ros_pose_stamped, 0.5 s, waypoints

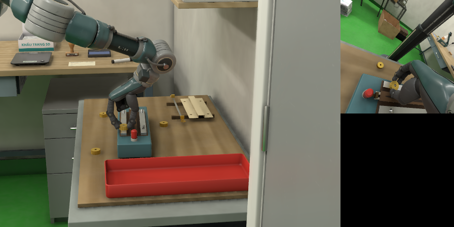R 447 -286 82, 0 1 -100, -95 32 0, 18, tips 16 28 124, 24 61 125, 6 61 125, -10 43 56, -22 42 50. Base. Camera 414 -1785 623, 10 94 -32, 99 -11 0
pose: {position: {x: 0.4472, y: -0.2863, z: 0.0818}, orientation: {x: -0.581, y: 0.814, z: 0.004, w: 0.005}}
gripper: {position: 0.0179}
thumb: {thumb_x: 0.0158, thumb_y: 0.0281, thumb_z: 0.1243}
index: {index_x: 0.0237, index_y: 0.0613, index_z: 0.1249}
middle: {middle_x: 0.0055, middle_y: 0.0607, middle_z: 0.1252}
ring: {ring_x: -0.0104, ring_y: 0.0431, ring_z: 0.0556}
little: {little_x: -0.0221, little_y: 0.0422, little_z: 0.0505}
base: {forward: 0.0000, left: 0.0000, turn_left: 0.000}

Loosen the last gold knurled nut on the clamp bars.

pose: {position: {x: 0.4469, y: -0.2870, z: 0.0811}, orientation: {x: -0.654, y: 0.757, z: 0.005, w: 0.000}}
gripper: {position: 0.0317}
thumb: {thumb_x: 0.0149, thumb_y: 0.0217, thumb_z: 0.1244}
index: {index_x: 0.0238, index_y: 0.0690, index_z: 0.1250}
middle: {middle_x: 0.0055, middle_y: 0.0696, middle_z: 0.1252}
ring: {ring_x: -0.0104, ring_y: 0.0416, ring_z: 0.0586}
little: {little_x: -0.0221, little_y: 0.0412, little_z: 0.0525}
